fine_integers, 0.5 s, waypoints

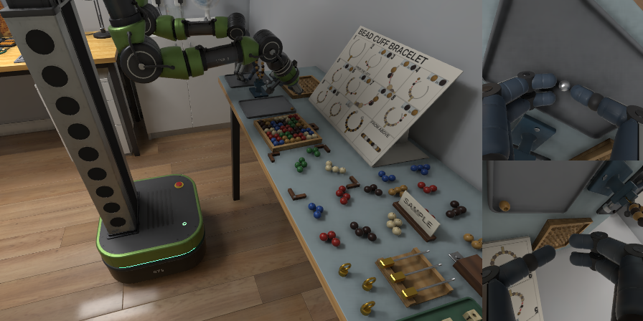R 597 -118 886, 36 66 -65, -58 71 40, 15, tips 0 -16 129, 12 15 131, -12 15 130. L 522 135 806, -4 -7 -100, 86 50 -7, 16, tips 0 18 129, 12 -15 131, -12 -15 130. Base. Camera 190 -990 1308, 20 75 -63, 97 -26 0
59731,-11842,88578,-6156,23504,8091,1452,0,-1648,12898,1152,1549,13119,-1152,1480,13005,52216,13484,80606,-15620,-27190,1236,1560,0,1761,12934,1151,-1523,13084,-1152,-1495,13046,0,0,0

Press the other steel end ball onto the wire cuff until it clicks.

59820,-11775,88610,-6254,23598,7944,1420,0,-1597,12898,1151,1523,13105,-1151,1468,13012,52409,13432,80606,-15828,-27518,-900,1542,0,1678,12940,1152,-1497,13091,-1152,-1528,13062,-23,-3,0
